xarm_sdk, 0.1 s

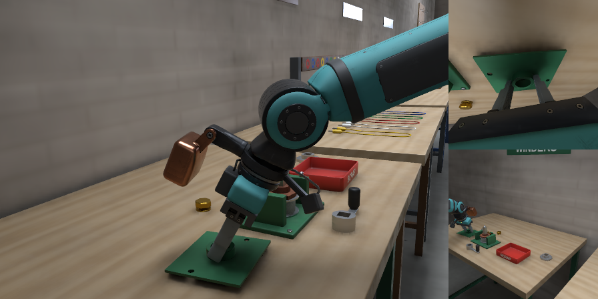R 770 40 31, 48 -4 -88, 9 100 0, 43. Camera 678 568 302, 15 -96 -23, -99 -14 -5
arm.set_servo_cartesian([769.8, 40.1, 30.7, 179.7, 28.5, 174.9])
arm.set_gripper_position(329)

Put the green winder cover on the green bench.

arm.set_servo_cartesian([769.0, 40.4, 21.8, 179.7, 28.5, 174.9])
arm.set_gripper_position(253)
